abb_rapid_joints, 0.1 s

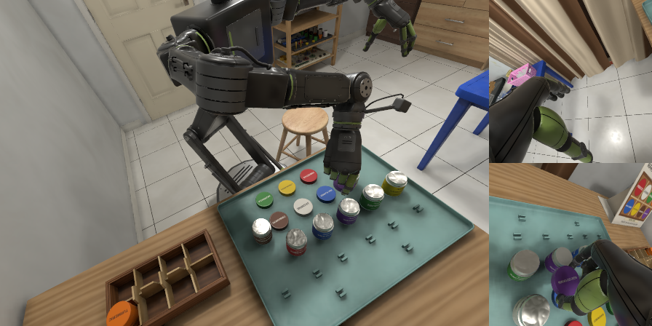R joints 102 25 -117 94 -106 93 -44, 522 -185 86, -1 1 -100, 40 -92 -1, 29, tips 15 16 124, 15 77 125, 6 44 64, -10 41 57, -22 41 52. L joints 71 70 -53 127 66 -86 52, 438 281 208, 0 0 -100, -100 0 0, 96, tips 15 12 123, 21 -106 124, 4 -106 125, -13 -107 122, -28 -104 102. Torso joints 381. Base. Camera 607 -566 570, -52 45 -73, 77 62 -17
T_ROB_R: MoveAbsJ [101.6,24.7,-116.8,93.7,-106.5,93.5,-44.3], vmax, fine, tool0;
T_ROB_R: g_MoveTo 29.1;
T_ROB_R: Set_thumb [14.8,16.3,124.4];
T_ROB_R: Set_index [14.8,77.0,125.3];
T_ROB_R: Set_middle [6.1,43.7,63.6];
T_ROB_R: Set_ring [-9.7,41.2,57.0];
T_ROB_R: Set_little [-21.6,41.3,51.6];
T_ROB_L: MoveAbsJ [70.7,70.5,-53.5,127.2,66.2,-85.9,51.8], vmax, fine, tool0;
T_ROB_L: g_MoveTo 96.0;
T_ROB_L: Set_thumb [15.1,12.0,123.1];
T_ROB_L: Set_index [21.1,-105.7,124.2];
T_ROB_L: Set_middle [4.0,-106.2,125.3];
T_ROB_L: Set_ring [-12.5,-106.9,121.5];
T_ROB_L: Set_little [-28.1,-104.4,102.2];
Set_torso [381.5];
Set_base [0.0,0.0,0.0];

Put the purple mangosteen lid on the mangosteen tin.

T_ROB_R: MoveAbsJ [101.2,27.4,-117.9,89.1,-108.6,90.2,-50.3], vmax, fine, tool0;
T_ROB_R: g_MoveTo 13.9;
T_ROB_R: Set_thumb [15.1,28.0,123.1];
T_ROB_R: Set_index [16.2,65.3,123.4];
T_ROB_R: Set_middle [6.1,44.4,63.1];
T_ROB_R: Set_ring [-10.5,41.9,56.6];
T_ROB_R: Set_little [-21.3,41.4,51.2];
T_ROB_L: MoveAbsJ [70.6,70.6,-53.4,127.2,66.2,-85.9,51.8], vmax, fine, tool0;
Set_base [0.0,0.1,0.0];
